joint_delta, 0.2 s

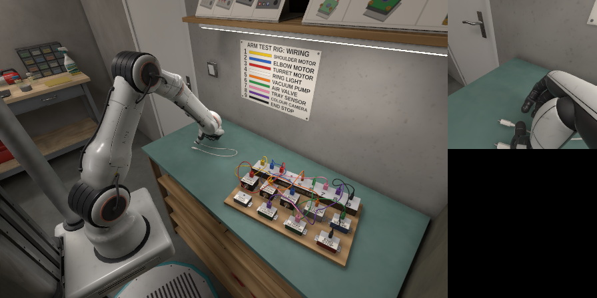R joints -26 34 109 86 32 -85, 554 426 43, -28 46 -84, 87 50 -2, 9, tips 24 45 155, 25 89 157, 9 62 105, -14 57 94, -30 55 85. Torso joints 579. Base. Camera 162 -526 731, 39 70 -60, 85 -53 -7

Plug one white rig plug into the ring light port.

R499511501533499463499t500500500i500499500m500500500r500500500l500500500 B500500500
